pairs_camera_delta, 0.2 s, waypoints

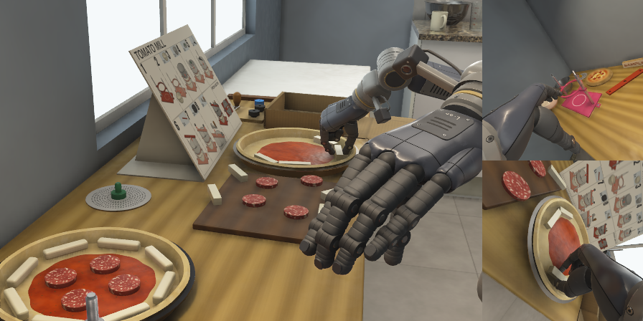R 221 -25 1334, 12 72 69, -99 1 16, 6, tips 15 31 125, 16 61 125, 6 43 74, -10 40 65, -21 39 59. L 98 74 487, -38 91 15, 68 17 71, 96, tips 15 12 123, 21 -106 124, 4 -106 125, -13 -107 122, -28 -104 102. Base. Camera 1322, 2 -94 -35

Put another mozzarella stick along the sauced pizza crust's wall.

R: position x=+0 y=+0 z=+0 grip=+6 thumb thumb_x=+0 thumb_y=-3 thumb_z=-1 index index_x=-1 index_y=+5 index_z=+0 middle middle_x=+0 middle_y=+0 middle_z=+1 ring ring_x=+0 ring_y=+0 ring_z=+0 little little_x=+0 little_y=+0 little_z=+1 | L: position x=+0 y=+0 z=+0 | base forward=+0 left=+0 turn_left=+0.0
